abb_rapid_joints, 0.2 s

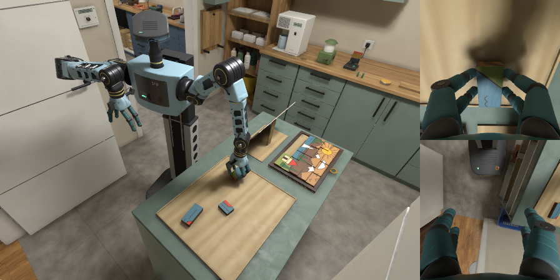R joints 111 14 -82 101 113 -98 1, 347 29 1169, 0 0 -100, 0 100 0, 112, tips 19 -66 131, 19 66 131, -19 66 131, -19 -66 131. L joints -22 142 -65 127 30 12 156, 159 512 902, 0 0 -100, -24 -97 0, 42, tips 19 29 131, 19 -29 131, -19 -29 131, -19 29 131. Torso joints 747. Base. Camera 902 726 1787, -67 -33 -66, -46 89 2
T_ROB_R: MoveAbsJ [111.2,13.5,-82.2,101.2,112.9,-98.0,0.8], vmax, fine, tool0;
T_ROB_R: g_MoveTo 111.7;
T_ROB_R: Set_thumb [18.6,-65.8,131.2];
T_ROB_R: Set_index [18.6,65.7,131.2];
T_ROB_R: Set_middle [-18.6,65.7,131.2];
T_ROB_R: Set_ring [-18.6,-65.7,131.2];
T_ROB_L: MoveAbsJ [-22.1,142.3,-64.8,127.4,30.4,11.5,155.8], vmax, fine, tool0;
T_ROB_L: g_MoveTo 42.4;
T_ROB_L: Set_thumb [18.7,29.3,130.8];
T_ROB_L: Set_index [18.6,-29.3,131.0];
T_ROB_L: Set_middle [-18.6,-29.0,131.4];
T_ROB_L: Set_ring [-18.6,28.9,131.0];
Set_torso [747.0];
Set_base [0.0,0.0,0.0];

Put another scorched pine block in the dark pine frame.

T_ROB_R: MoveAbsJ [111.2,13.5,-82.2,101.4,112.9,-97.9,0.9], vmax, fine, tool0;
T_ROB_L: MoveAbsJ [-18.0,147.1,-70.6,126.8,23.3,17.7,160.0], vmax, fine, tool0;
T_ROB_L: g_MoveTo 24.7;
T_ROB_L: Set_thumb [18.7,18.3,128.8];
T_ROB_L: Set_index [18.6,-13.3,127.0];
T_ROB_L: Set_middle [-18.6,-12.0,127.4];
T_ROB_L: Set_ring [-18.6,13.9,127.0];
Set_base [-0.1,0.0,0.0];
